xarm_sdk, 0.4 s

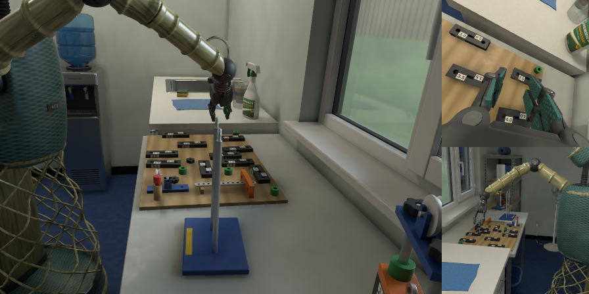R 735 295 152, -18 54 -82, 86 49 14, 46. Base. Camera 1065 -972 494, -23 91 -35, 97 26 4
arm.set_servo_cartesian([735.1, 295.3, 152.1, 170.6, -33.7, 125.1])
arm.set_gripper_position(347)
base.move(0.0, 0.0, 0.0)

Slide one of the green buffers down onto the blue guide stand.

arm.set_servo_cartesian([762.0, 381.1, 122.9, 174.6, -43.2, 107.5])
